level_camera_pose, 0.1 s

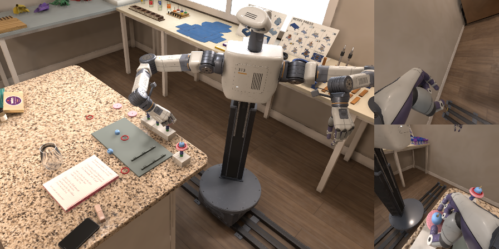R -75 969 1259, 22 89 41, 86 2 -51, 23, tips 17 20 106, 17 73 108, 6 43 73, -10 41 61, -21 39 58. L 607 791 924, 0 100 0, -5 0 100, 14, tips 15 -26 125, 15 -67 125, 6 -43 74, -10 -40 66, -21 -39 60. Base. Camera 1072, 2 62 79, 100 -3 0
R481742565522589541586502449023t500500500i500500500m500500500r500500500l500500500 L652698481500600500495500600014t500500500i500500500m500500500r500500500l500500500 B500500500

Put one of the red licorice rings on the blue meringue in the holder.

R481737565522589541586502449025t499497501i499504501m500500501r500500501l500500501 Lr500501499
